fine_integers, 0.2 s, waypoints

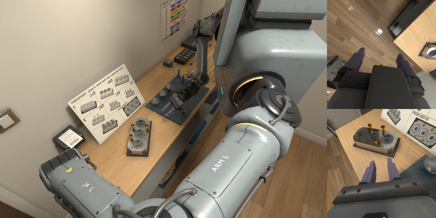R 285 -204 106, 69 40 -60, 51 -86 1, 34. L 481 374 269, 0 0 -100, 0 -100 0, 94. Base. Camera 249 529 951, 5 -67 -74, -100 -7 0
28497,-20450,10640,-25315,-7041,-12630,3392,48051,37417,26945,31403,-1,-4,9400,0,0,0

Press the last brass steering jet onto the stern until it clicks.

23579,-24205,10274,-25614,-6955,-12188,3392,48045,37391,26929,31410,1,0,9400,18,17,1
